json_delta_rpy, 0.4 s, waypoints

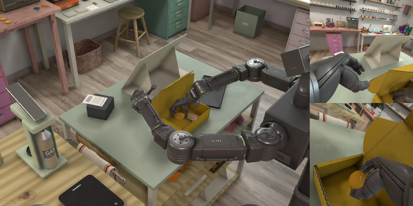R 578 65 877, -3 6 -100, 89 46 0, 46, tips 13 6 104, 18 65 105, 4 66 105, -11 60 102, -23 61 92. L 659 216 1031, -1 -71 -71, -100 0 1, 26, tips 12 -20 104, 18 -59 105, 3 -58 105, -11 -59 102, -23 -61 92. Base. Camera -224 1139 2027, 52 -58 -62, -74 -68 1

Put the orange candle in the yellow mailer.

{"right": {"position": {"x": 0.7, "y": 0.5, "z": -52.9}, "rotation": {"roll": 0.1, "pitch": -0.1, "yaw": 0.1}, "grip": 0.39, "thumb": {"thumb_x": 0.1, "thumb_y": 16.7, "thumb_z": -1.6}, "index": {"index_x": -0.5, "index_y": -8.3, "index_z": -1.4}, "middle": {"middle_x": -0.4, "middle_y": -5.8, "middle_z": -0.6}, "ring": {"ring_x": 0.2, "ring_y": -0.1, "ring_z": 0.5}, "little": {"little_x": -0.1, "little_y": 0.3, "little_z": 0.0}}, "left": {"position": {"x": 0.0, "y": 0.1, "z": -0.2}, "rotation": {"roll": 0.0, "pitch": -0.1, "yaw": 0.0}, "thumb": {"thumb_x": 0.1, "thumb_y": -0.2, "thumb_z": 0.2}, "index": {"index_x": 0.0, "index_y": -0.2, "index_z": 0.0}, "middle": {"middle_x": 0.0, "middle_y": 0.1, "middle_z": 0.0}, "ring": {"ring_x": 0.0, "ring_y": -0.1, "ring_z": 0.0}, "little": {"little_x": -0.1, "little_y": -0.7, "little_z": 0.0}}, "base": {"forward": -0.1, "left": 0.1, "turn_left": 0.0}}
